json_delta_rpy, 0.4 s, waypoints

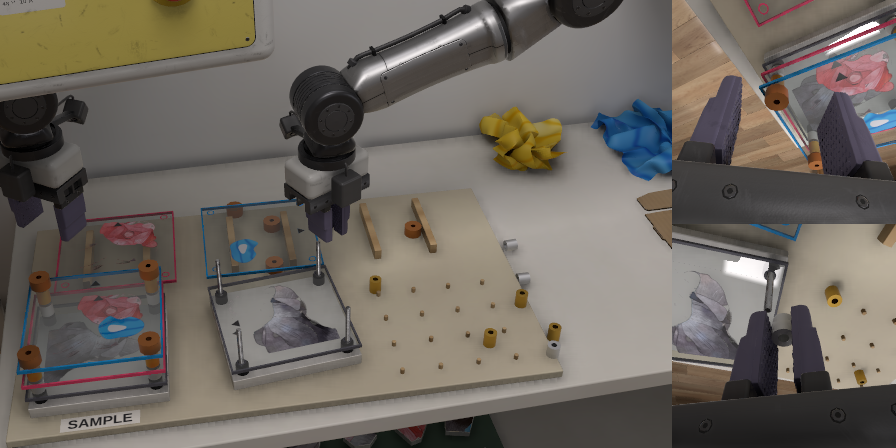R 92 -256 924, 0 0 -100, 34 -94 0, 14. L 164 75 966, 0 0 -100, -70 -71 0, 56. Base. Camera -801 46 1628, 76 -26 -60, -33 -94 0

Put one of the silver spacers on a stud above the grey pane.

{"right": {"position": {"x": 9.3, "y": 144.0, "z": 11.5}, "rotation": {"roll": 0.4, "pitch": 0.3, "yaw": 10.0}, "grip": 0.00}, "left": {"position": {"x": -0.1, "y": 0.1, "z": 0.0}}}
